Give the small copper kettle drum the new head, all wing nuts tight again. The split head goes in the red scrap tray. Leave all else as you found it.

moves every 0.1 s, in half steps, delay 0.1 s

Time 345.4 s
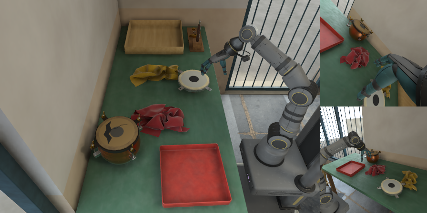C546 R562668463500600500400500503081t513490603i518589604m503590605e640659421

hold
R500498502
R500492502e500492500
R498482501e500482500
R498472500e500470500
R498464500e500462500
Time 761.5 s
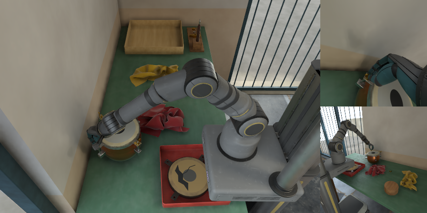C546 R439695388492599492426500568003t511534602i517548604m503550605e528603377

R500502500
R500502500498516501500t503497501
Rt503497501
Rm500499500
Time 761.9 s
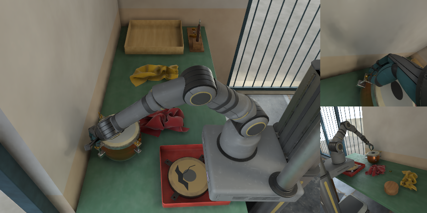C546 R438695388488599492445500583006t510532603i518549605m503551605e526606372

Rt503497501
R500502500499524504500
R500504500498558508500i500501500
R500504498496562507500
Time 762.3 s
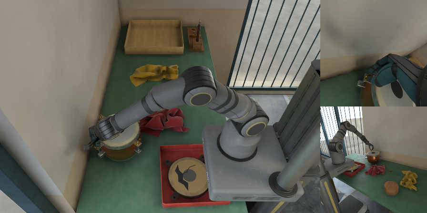C546 R438695389485599493456500590007t510531603i518549605m504551605e525607370

R500504498499542506500
hold
hold
hold
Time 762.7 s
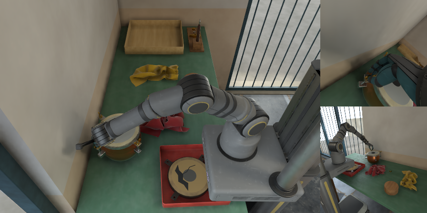C546 R438695389481598495473499596008t509530603i518550605m504551606e524609368

R500504498499534504500
R502504499498564510500
R500504498498562510500
R500504498
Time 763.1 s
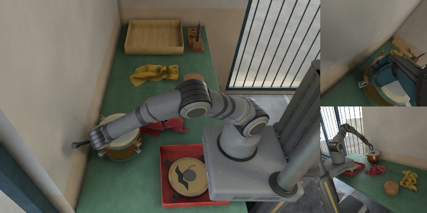C546 R438695389477597499495500600008t509530603i518550605m504552606e523612366

hold
hold
R498504500501478496500
R498504500500460492500
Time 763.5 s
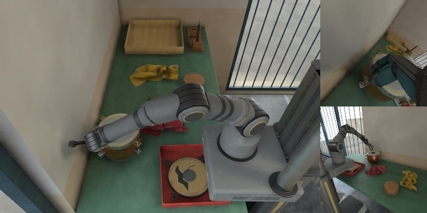C546 R438695389475597501503500600008t509530603i518550605m504552606e521614365

R498494500500460492500
R500482502499472494500
R498474501502448492500t501500500
R500474500505410487500
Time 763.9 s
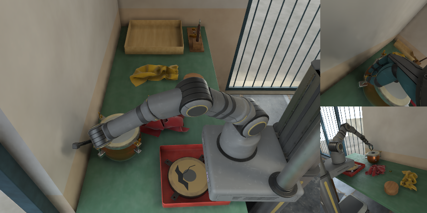C546 R438694388480598496481500598010t512528604i518550605m503551606e523611366

R509482498510380484500t501499500i500502500m500501499e541442563
R519492496512370484500t501498500i500503500m500503500e540448575
R528498496513368487500
R530500497515370489500
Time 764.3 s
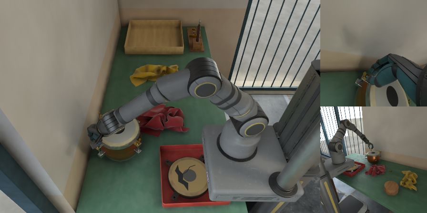C546 R441692387496600494416500554013t513527604i518552605m503552605e531600379

R526502496518374494500
R519502496517380498500
R513502497516378502500
R508496500515374506500
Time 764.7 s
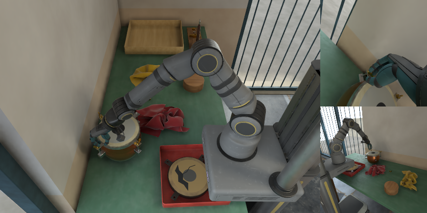C546 R446693386501600505402502482014t513526604i518553605m503553605e534601403

R501492504514368511500
R496490507513368515500
R489494510510366517500
R485498511508366518500
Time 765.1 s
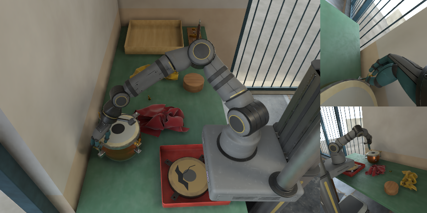C546 R445691387486599510445501417014t513526604i518553605m503553605e535624429

R481502512504366519500
R476502513499366520500
R481514510498394516500
R491532504498438510500
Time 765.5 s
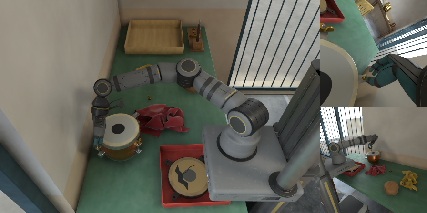C546 R441692389472596494521500402014t513526604i518553605m503553605e523642424

R499536498500498500500e497522497
R501522496502548492500e529494534
R499506494501586486500e546472550
R497496493500606484500
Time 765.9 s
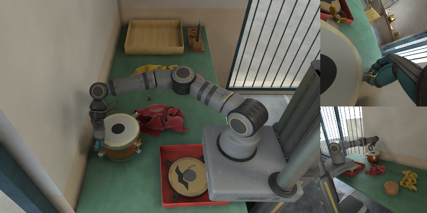C546 R440697388474597499505500400015t513526604i518553605m503554605e525643426

R497498493497592485500t500500501m500499500
R499498498498556491500
hold
Rt504503499m499498499
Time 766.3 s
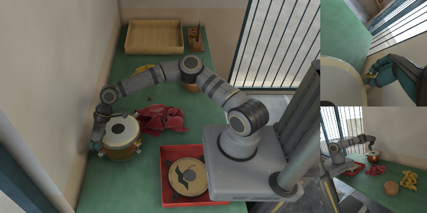C546 R441696388482598507465500406018t510523605i518553605m504554606e530636429

Rt504504499m499497499
Rt505504499
hold
Rt505504499m500496499
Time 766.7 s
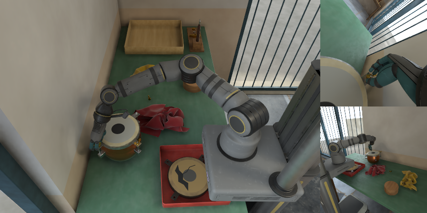C546 R440696388482598507465500406017t511524605i518553605m503554605e530636429

Rt505504499
R500498502501482504500t506504499
R501498504502452509500m500495499
R501498506502432511500t505505500
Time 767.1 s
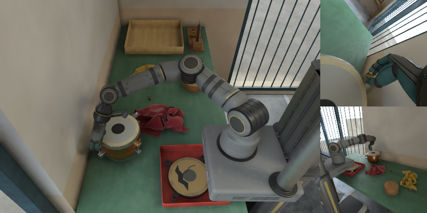C546 R440696388480598506470500404016t512525604i518553605m504554605e530636429

R503498507502430511500
R503490505500446508500
R501482502499466506500
R500470500499478504500t500501499
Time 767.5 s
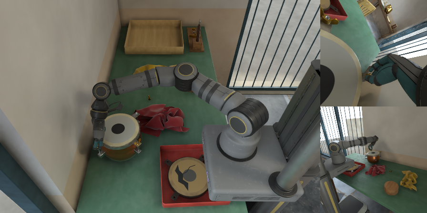C546 R440695389473596497511500401011t516528605i518553605m503551605e525643425

R500466502500482502500t499500499
R500474500m500502500
R500488502500494500500t497497500
R500496500t497497501m500503501
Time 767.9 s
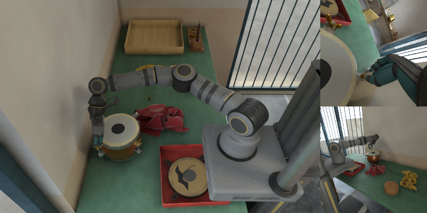C546 R440690389473596494519500402011t515528604i518553605m503551605e523642423

hold
R500492500t499495500i500504500m500505500
R500472500t500496500
R500452500
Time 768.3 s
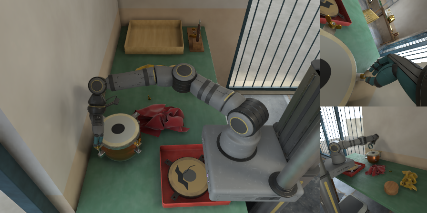C546 R440690389472596494519500402017t513525604i518554605m503554605e523642423

R500444500
R500454500
R500472500
hold
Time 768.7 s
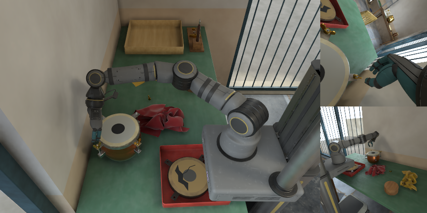C546 R440681389472596494519500402022t513522604i518557605m503557605e523637422

hold
hold
hold
B498494500
B494482500
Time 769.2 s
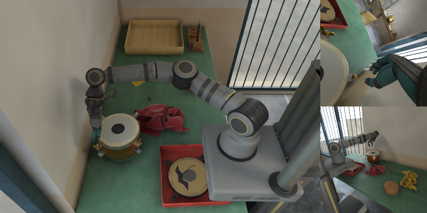C546 R440680389473596495519500402022t513522604i518557605m503557605e523637423

B488466500
B484454500
B481446501
B481443501
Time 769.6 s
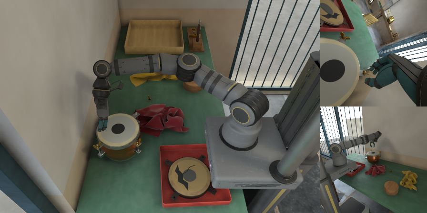C546 R446680403472596494519500402022t513522604i518557605m503557605e527637434

B482446501
B484454500
B488467500
B494482500
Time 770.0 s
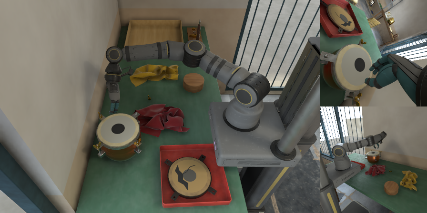C546 R454680425472596494519499402022t513522604i518557605m503557605e536637458

hold
hold
hold
hold
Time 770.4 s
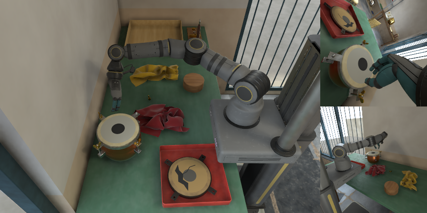C546 R454680426472596494519500402022t513522604i518557605m503557605e537637459

R511508521500512498500
R522520544501524496500
R541534578500542492500
R554542603499554487500
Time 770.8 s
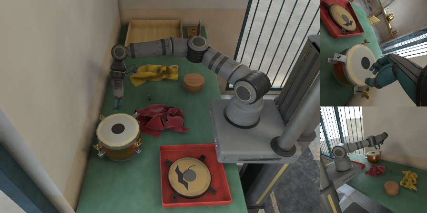C546 R457684432474597498507500400022t513522604i518557605m503557605e542637466

R564542620499564485500
R568536629497570485500
R569524633495570486500e605480550
R569520633493570486500e598484538
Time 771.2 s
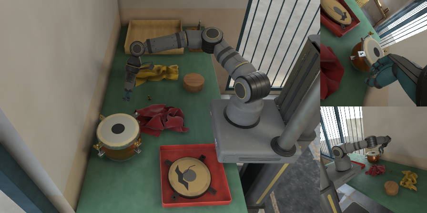C546 R467690452482598505471500404022t513522604i518557605m503557605e556634475

R562544621493570486500e584494528
R555576607493572486500e567506522
R546604593491570488500
R543616586490568489500
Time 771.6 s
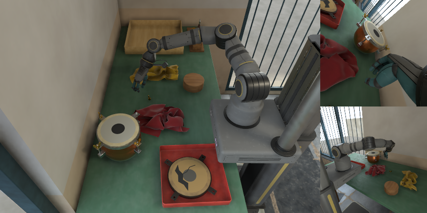C546 R479699473493600506433500425022t513522604i518557605m503557605e571633481

R539610577492562492500
R533598567493556494500
R527574552495544497500
R518554537495532497500
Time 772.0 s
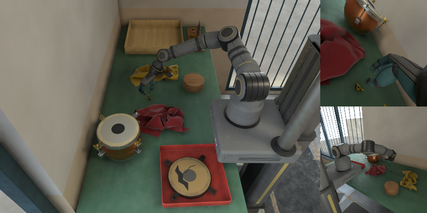C546 R486720487499600501409500458022t513522604i518557605m503557605e577638483

R511530521
hold
hold
hold
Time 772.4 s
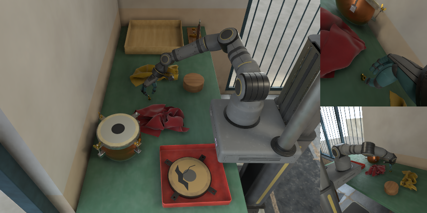C546 R488723490500600500406500465022t513522604i518557605m503557605e578640484

hold
hold
R496500499
R497500497500502500500
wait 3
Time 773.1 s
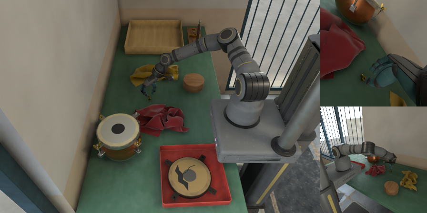C546 R487724490500600500406500466022t513522604i518557605m503557605e577639484

R498516500500492500500
R496534499500484500500
R496544499500482500500
R496540501
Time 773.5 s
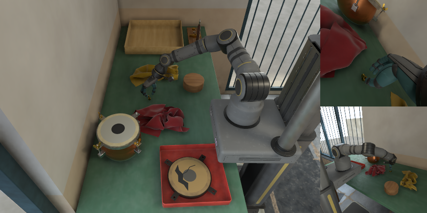C546 R487727490500600500408500460022t513522604i518557605m503557605e576645484

R498530500
R498522500502498500500
R500514500
R500506500
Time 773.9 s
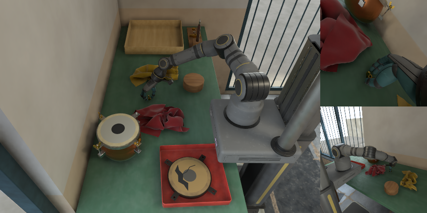C546 R487732490500600500410500457022t513522604i518557605m503557605e575648484

hold
hold
Rt500505500i500496500m500496500
hold
Rt500505500i500496500m500496500
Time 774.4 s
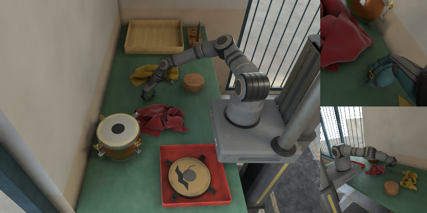C546 R487733490500600500410500457019t513524604i518555605m503555605e575648484

Rt500504500i500496500m500496500
Rt500504500i500496500m500496500
Rt500504500i500496500m500496500
Rt500505500i500495500m500496500
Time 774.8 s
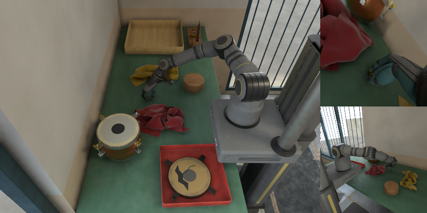C546 R487733490500600500410500457010t513528605i518550605m503550605e575648484

Rt499500500i500495500m500501500
Ri500495500
Rt500505498i499499499m500498499
Rt501511497i499497498m500496499
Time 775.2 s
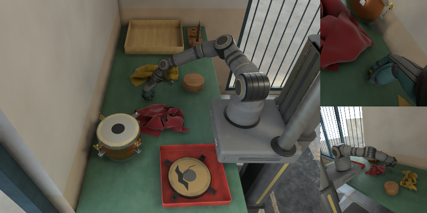C546 R487733490500600500410500457008t513528605i518546606m503551605e575648484

Rt501514495i499496497m500495498
R498494500t501512496
R498486500i500495498m500495498
R497472495m501494498
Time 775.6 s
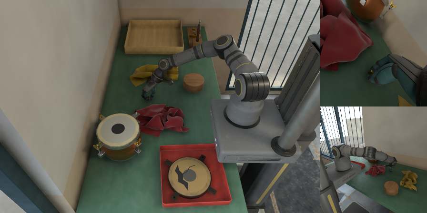C546 R487733490500600500410500457004t513532604i517547605m503551605e575648484

R497456485
R493430468
R490404455e514432493
R489384444498500500500e516416485
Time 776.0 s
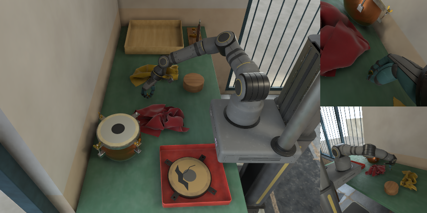C546 R486724486500600501410500457004t514532604i518547605m504551606e576639483

R488374440e513412478
R487370433e511408472
R487370431
R484388418
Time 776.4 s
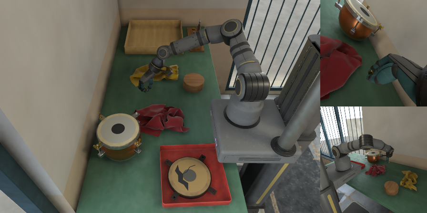C546 R484704477500600500410500457004t514532604i518547605m504551606e578627480

R479418398
R474454375
R473480362
R473494362
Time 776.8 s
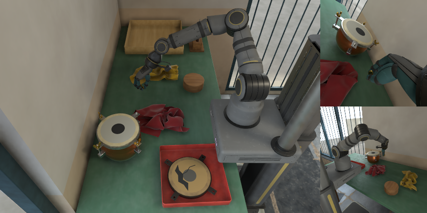C546 R480688457500600500410500457004t514532604i518546605m504551606e574611471

R474498368
R477504390
R483512416t500509497m500493497
R490522446
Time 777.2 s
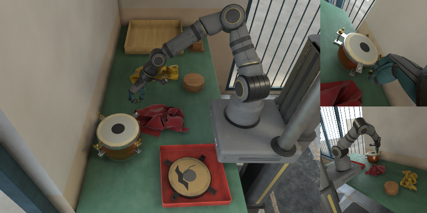C546 R477687437500600500410500457004t514532604i518546605m504551606e567605463

R496528474
R498524491
R500514500
hold
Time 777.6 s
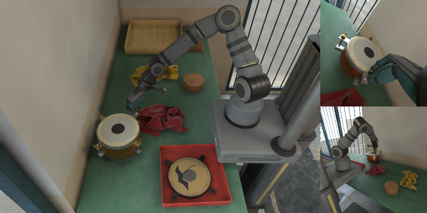C546 R475692430500600500410500457004t513532604i518546604m503550606e562604460

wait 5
R500500502
hold
hold
Re504508509
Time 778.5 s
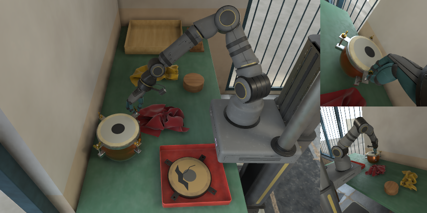C546 R475692430500600500410500457004t513532604i518546604m503550606e562604460

Re505518522
Re509530533
Rt499509497i499496499m500492496e509536539
Re510544544
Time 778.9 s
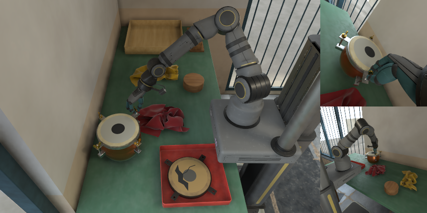C546 R475692430500600500410500457004t513531604i518546605m503550605e564608465

Re510550545
Re509548539
hold
hold
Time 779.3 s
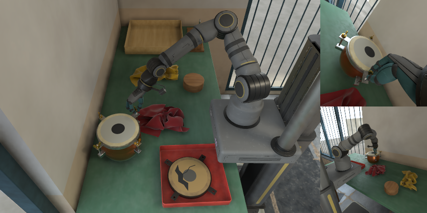C546 R475692430500600500410500457004t513531604i517546605m503549605e565616471

hold
R502502500
R504506501502500500500
R504506501
R502506500
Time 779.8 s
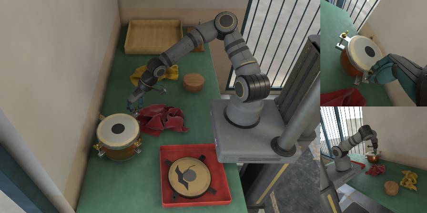C546 R476693430500600500410500457004t513531604i517546605m503549605e565616471

R500506500
R500506502
R500508500
R500508500
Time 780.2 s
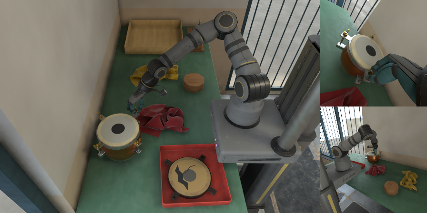C546 R476694430500600501410500457004t513531604i517546605m503549605e565616471

R500506500
hold
hold
R498502501
